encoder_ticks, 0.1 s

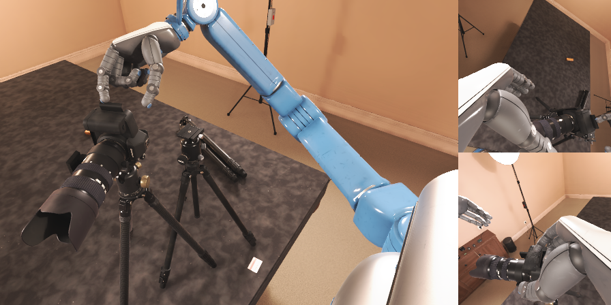R joints 86 40 -39 86 106 -83 42, 734 -138 1631, -33 68 -66, 90 43 0, 51, tips 21 17 177, 21 116 178, 9 62 106, -14 57 94, -30 55 85. L joints 98 45 -46 91 -84 97 -77, 722 188 1692, -2 -85 -52, -79 -31 53, 136, tips 21 15 175, 30 -149 177, 6 -149 178, -18 -150 173, -40 -147 146. Torso joints 572. Camera 202 214 1980, 43 -62 -65, -81 -58 1
3022,2501,1600,3021,3252,1099,2526,51,21,17,177,21,116,178,9,62,106,-14,57,94,-30,55,85,3167,2563,1524,3087,1093,3148,1173,136,21,15,175,30,-149,177,6,-149,178,-18,-150,173,-40,-147,146,572

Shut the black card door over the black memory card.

3013,2500,1599,3042,3248,1112,2540,51,21,17,177,21,116,178,9,62,106,-14,57,94,-30,55,85,3167,2562,1523,3086,1092,3148,1173,136,21,15,175,30,-148,177,6,-149,178,-18,-150,173,-40,-147,146,572
